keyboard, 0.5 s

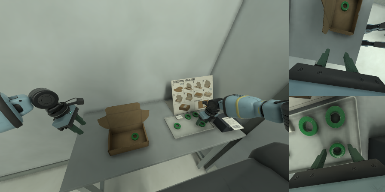R 436 604 455, -2 100 9, 97 0 24, 67. L -318 423 290, 25 97 6, 25 0 -97, 46. Base. Head -15 37. Camera 628, 0 61 79, 100 0 0

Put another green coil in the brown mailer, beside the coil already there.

R> f5 x40
